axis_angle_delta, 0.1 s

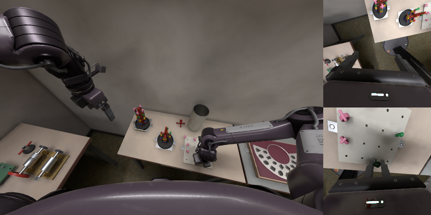R 277 -250 47, 2 -21 -98, 10 -97 21, 21. L 394 241 404, 0 0 -100, -50 -87 0, 110. Base. Camera 131 -1 756, 62 -1 -78, -2 -100 0

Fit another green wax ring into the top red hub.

right position: 0.0 1.1 2.3; rotation: 0.08 -0.33 0.94 3.6; gripper: 2.0
base: 0.0 0.0 0.0
